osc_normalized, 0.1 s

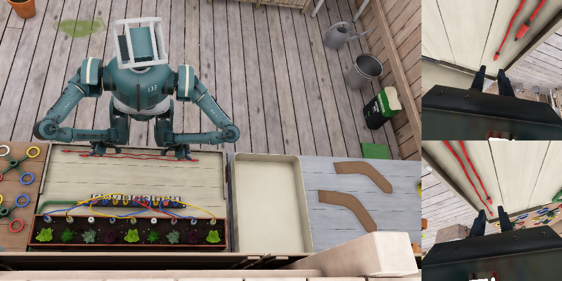R 261 -233 89, 1 -54 -84, 99 -9 7, 27. L 267 264 93, 2 54 -84, -99 -9 -8, 27. Base. Camera 1037 92 1775, -45 15 -88, 3 99 16

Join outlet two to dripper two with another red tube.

[-0.011, -0.034, -0.051, -0.047, 0.032, 0.027, 0.51, -0.013, 0.008, -0.059, 0.049, 0.029, -0.028, 0.51, 0.000, 0.000, 0.000]
